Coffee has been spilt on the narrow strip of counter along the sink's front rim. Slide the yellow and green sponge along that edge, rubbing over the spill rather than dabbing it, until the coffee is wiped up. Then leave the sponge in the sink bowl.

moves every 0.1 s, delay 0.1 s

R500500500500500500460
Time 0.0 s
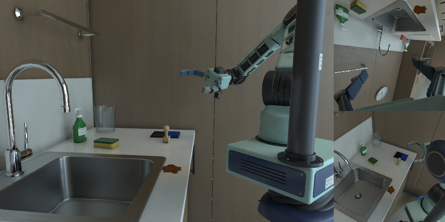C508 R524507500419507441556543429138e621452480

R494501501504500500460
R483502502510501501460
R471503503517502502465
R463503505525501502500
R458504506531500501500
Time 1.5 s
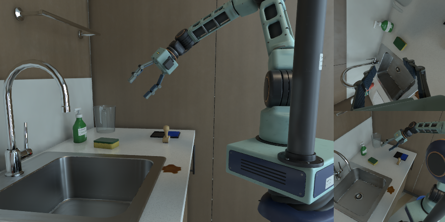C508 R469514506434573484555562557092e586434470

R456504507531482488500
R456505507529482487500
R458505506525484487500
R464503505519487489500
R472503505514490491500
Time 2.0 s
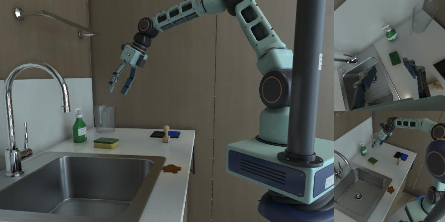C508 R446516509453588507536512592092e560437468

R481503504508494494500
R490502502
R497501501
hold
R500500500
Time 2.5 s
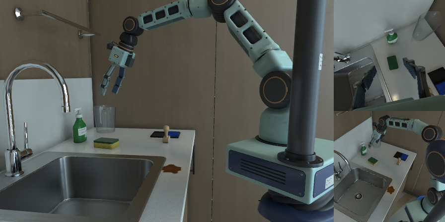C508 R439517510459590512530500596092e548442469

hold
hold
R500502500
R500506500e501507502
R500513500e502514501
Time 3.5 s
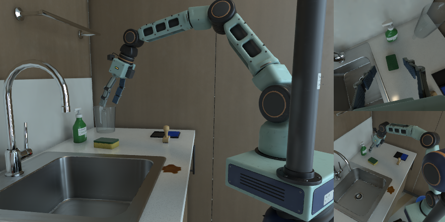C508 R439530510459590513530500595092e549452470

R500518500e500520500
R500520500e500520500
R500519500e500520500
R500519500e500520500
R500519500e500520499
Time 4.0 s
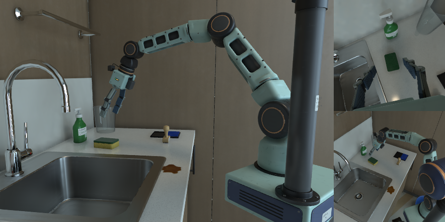C508 R438540510459590513530500595092e549463470

R500520500e500520499
R500520500e500521500
R500522500e500521500
R500520500e500521500
R500519500e500520500
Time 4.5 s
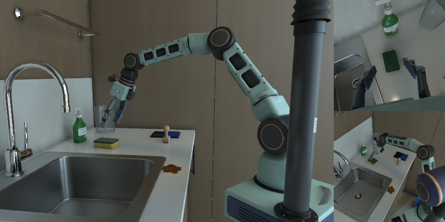C508 R439552510459590513530500595092e549474469

R500518500e500520500
R500514500e500519499
R500507500e500512499
hold
hold
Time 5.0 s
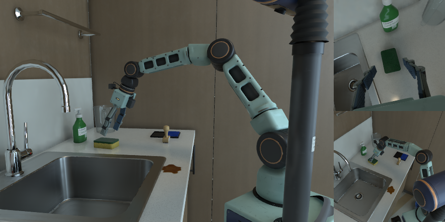C508 R438558510459590513530500595092e549484469

hold
hold
hold
R496510502
R492520504499501500500
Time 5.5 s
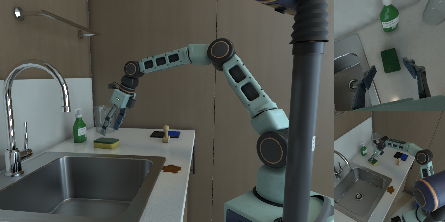C508 R438559510459590513530500595092e549484469

R490524505
R491523505500501500488
R492519504
R494514504
R497508502
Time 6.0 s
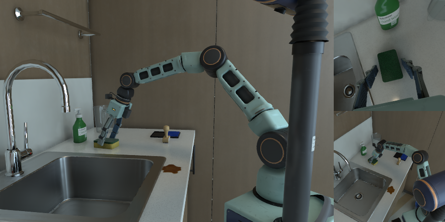C508 R434570513459590513531500595080e543490472

hold
hold
R500500500500500501460
R500500500500500500460
R500500500500500500460
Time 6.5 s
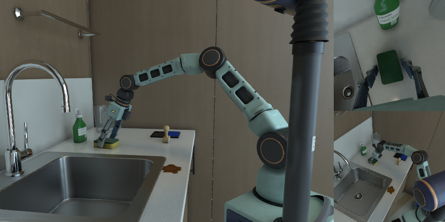C508 R433572513459590513531501595077e543490473

R500500499500500500464
hold
R500501500
hold
hold
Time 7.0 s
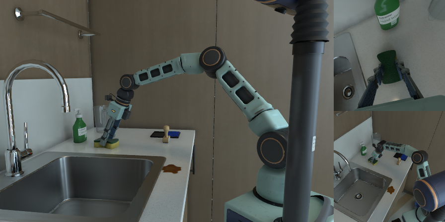C508 R433571513459590513531500595039e543490473

hold
R500502500500500500495
hold
hold
hold
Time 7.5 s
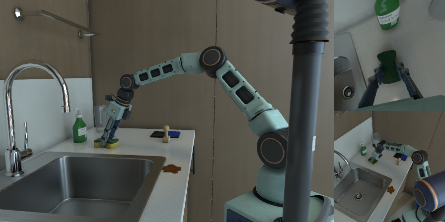C508 R433571513459590513531500595038e543490473

hold
Re498499497
Re494496490
Re491494485
Re490494484
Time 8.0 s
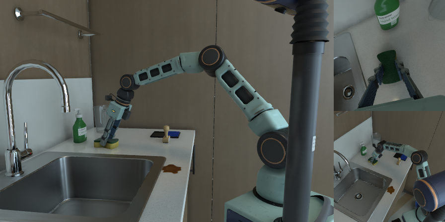C508 R433571513458590513531501595038e542489471

Re490496484
Re490497484
R499501500e489497484
Re489498484
Re489499484
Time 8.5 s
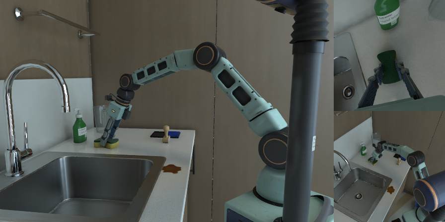C508 R433571513459590513531501595038e537487462

Re489499484
R502495498
R505485497e503493489
R513476493500499500500
R522472486
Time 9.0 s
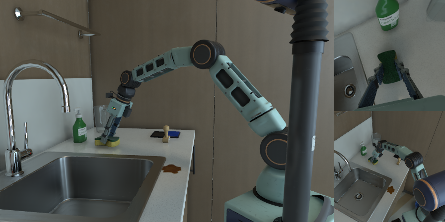C508 R435567512459590513531500595037e534485455

R533476482500499499500
R539484479500498499500
R543492476499498498500
R544497475499498498500
R545500475499498498500
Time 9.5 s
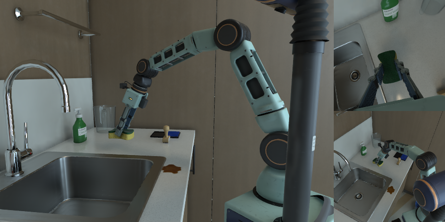C508 R455558501459590512528500596037e551472445

R544501475499498498500
R545502475499498498500
R544501475499498498500
R543501475499498498500
R544502475499498498500
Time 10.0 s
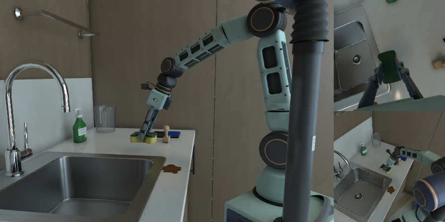C508 R480558487460591510525500597037e571464432

R543506475
R541510477499499499500
R536514480
R530518483499499498500e522502489
R523520487e515502494
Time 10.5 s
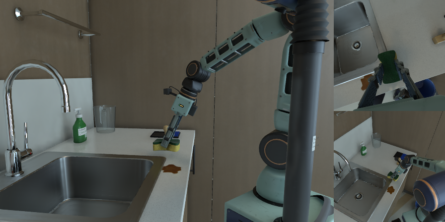C508 R502563475461592509523500597037e590463418

R516519491500499499500
R510515494
R505508497
R502504499
hold
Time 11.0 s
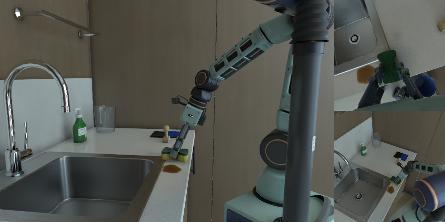C508 R509571472461592509522500598038e595464416

hold
R500501499
R499501492
R498502483
R496502475
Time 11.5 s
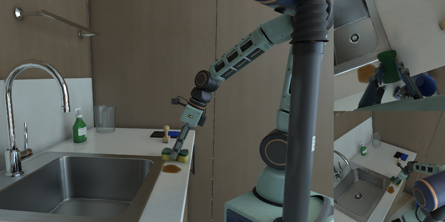C508 R508571469462592509522500598038e595464416

R495503470
R494502465499500500500
R494502462
R494501461499500500500
R494501460
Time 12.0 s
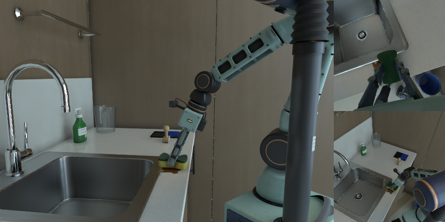C508 R506572452462592510523499597038e601465411

R494501463
R494501467
R495501473
R497501481e503499506
R499501496
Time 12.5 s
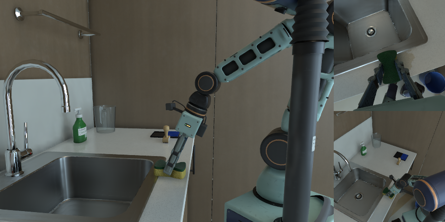C508 R504572435462592510523499597038e605467406

R502501512
R504501525
R505501533
R505501537
R506502538
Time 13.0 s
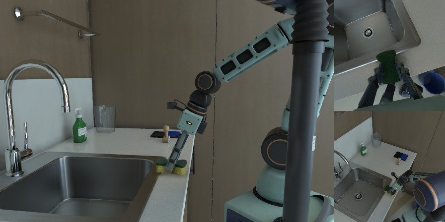C508 R505572445461592508522501598038e604466410

R506501538
R505501537
R504501530
R503501522
R501501505
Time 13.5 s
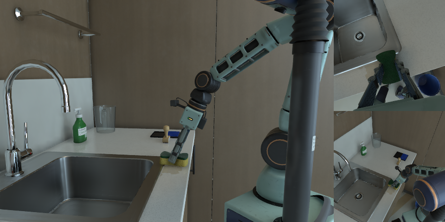C508 R507572462462592508522501598038e599464415

R498501489
R496501476
R495501468
R494501464
R494501462
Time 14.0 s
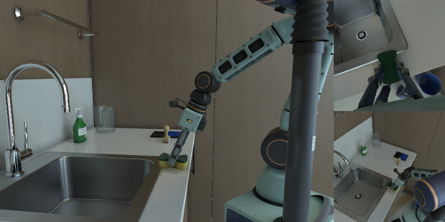C508 R506572452462592510523499597038e601465412

R494501464
R494501466
R495501471
R496501478
R499501495
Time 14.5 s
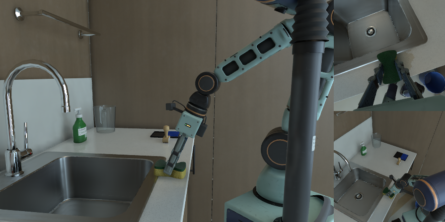C508 R504572435462592510523499597038e605466408

R501501511
R503501523
R504501531
R506501536
R506501540
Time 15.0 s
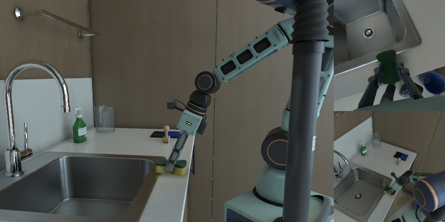C508 R505572444462592508522501598038e604466410

R506501541
R506501541
R506501538
R505501534
R504502528
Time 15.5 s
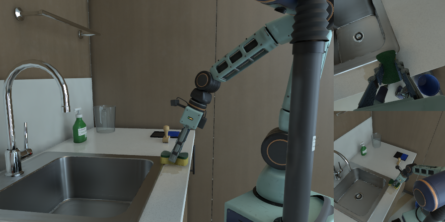C508 R508572464462592508522501598038e598464415

R503501523
R502501514
R501501507
hold
hold
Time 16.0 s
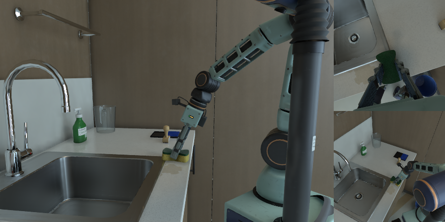C508 R509572472462592508522501597038e595463418

R492491502
R483481503
R471476501
R460477498
R452485494
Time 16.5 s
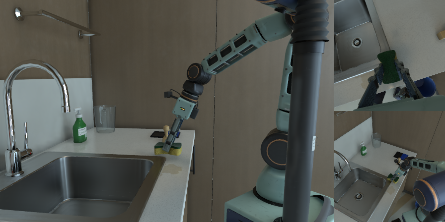C508 R499564472462592509523500597037e592463419

R448493491
R445497486500499501500
R448499483
R449500479500499500500
R449503475500499500500
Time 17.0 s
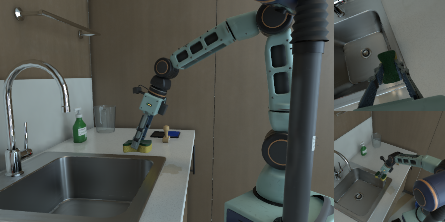C508 R471560465463592508522500598037e575463427

R451507474
R453512475500499501500
R458524479500498501500
R464535485
R473544491500499501500
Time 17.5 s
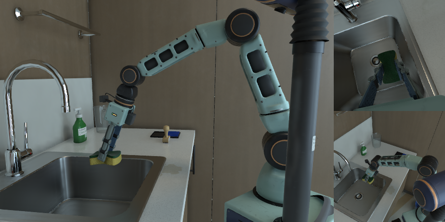C508 R446569451464593507520500598037e553468431

R480550496
R486554499500499500500
R491553502
R493551503
R494545503
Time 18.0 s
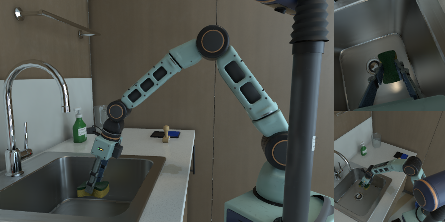C508 R437597450464593507518500598037e534478435

R495537502
R496530502
R497523501
R498517501
R499508501
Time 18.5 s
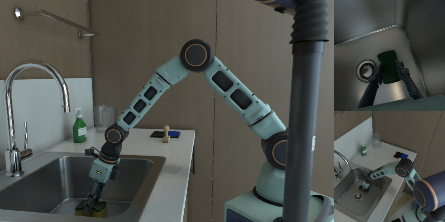C508 R434614450463593507518500598038e523487437

hold
hold
hold
R500500500
hold
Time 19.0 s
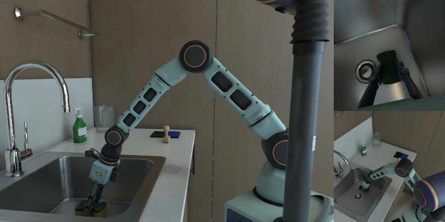C508 R434614450463593507518500598038e522488437

hold
hold
R500500500
hold
hold
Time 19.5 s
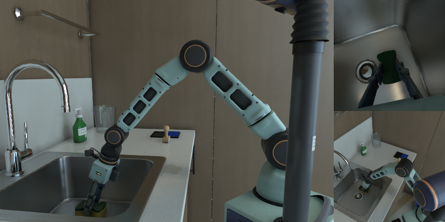C508 R434614450463593507518500598038e522488436

hold
hold
R500501500500500500538
hold
hold
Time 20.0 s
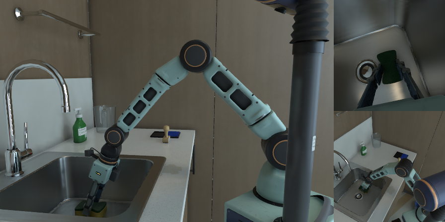C508 R434614450463593507518500598048e522488436

hold
hold
hold
R501495501
R503487500
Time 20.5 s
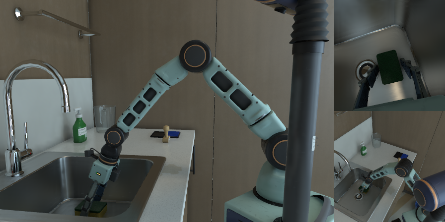C508 R434614450463593507518500598076e522488436

R505475500
R507462499
R508453498
R508447497
R508448498
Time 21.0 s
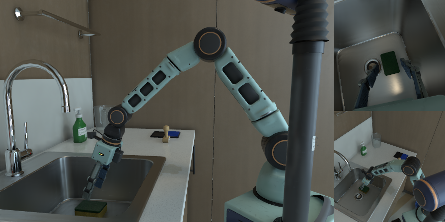C508 R438595450463593507518500598076e532480435

R507448499
R507450498
R507456498
R506462498
R505469499
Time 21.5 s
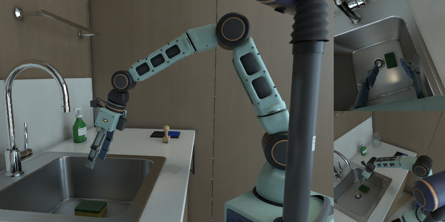C508 R442568449463593507518500598076e547471432

R503479499
R501492500
hold
hold
R500500500
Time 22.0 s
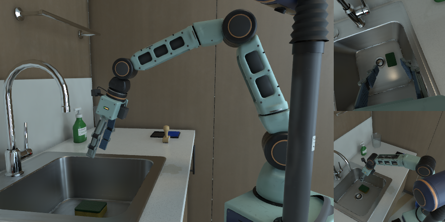C508 R443561449463593507518500598076e551469431

hold
hold
hold
hold
hold
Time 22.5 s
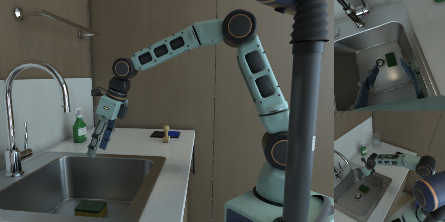C508 R443561449463593507518500598076e551469431

hold
hold
hold
hold
hold
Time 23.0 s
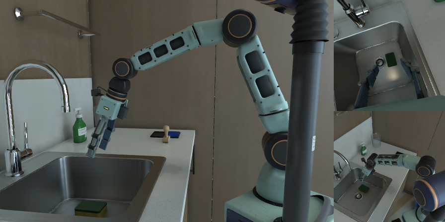C508 R443561449463593507518500598076e551469431

hold
hold
hold
hold
hold
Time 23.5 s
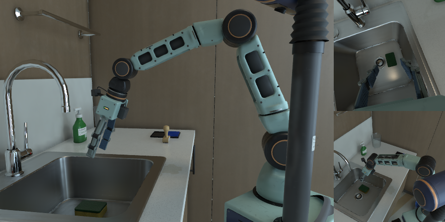C508 R443561449463593507518500598076e551469431

done
